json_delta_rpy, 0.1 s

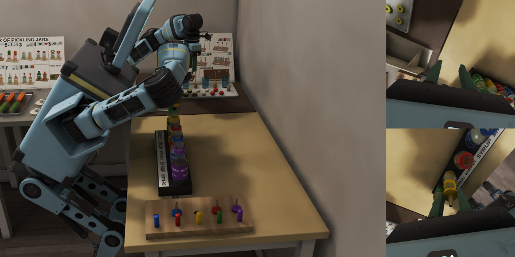R 383 -6 232, -1 0 -100, -62 -79 1, 31. L 450 340 260, 0 -1 -100, 34 -94 1, 42. Base. Camera 466 -1449 861, -1 89 -46, 100 1 1

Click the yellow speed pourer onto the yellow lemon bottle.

{"right": {"grip": 0.01}}
